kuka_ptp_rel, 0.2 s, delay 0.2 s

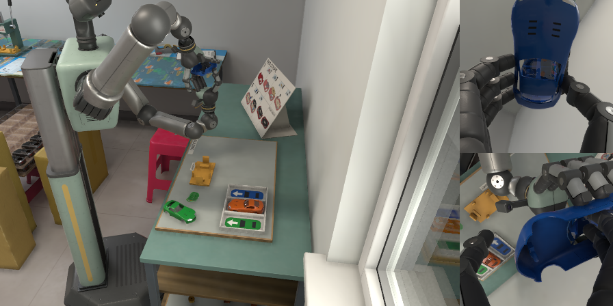R joints 145 29 -106 124 -57 26 154, 440 -17 416, 29 26 -92, 70 60 39, 107, tips 0 -61 145, 23 63 145, 0 63 146, -23 103 129. L joints 23 2 -50 85 67 71 63, 478 33 432, -3 1 100, 70 -72 3, 52, tips 0 38 145, 23 -31 146, 0 -32 146, -23 -32 146. Torso joints 772. Base. Camera 223 -1397 995, 20 81 -55, 97 -23 2

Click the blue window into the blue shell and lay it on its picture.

R: PTP_REL {A1 -0.06, A2 0.02, A3 -0.04, A4 0.01, A5 0.01, A6 -0.08, A7 -0.04}
R: GRIP(92.8)
R: SET_index({index_x 0.0, index_y -2.3, index_z 0.2})
R: SET_middle({middle_x 0.0, middle_y -2.3, middle_z 0.6})
L: PTP_REL {A1 0.01, A2 0.07, A3 -0.05, A4 0.09, A5 0.01, A6 -0.07, A7 -0.04}
L: GRIP(37.4)
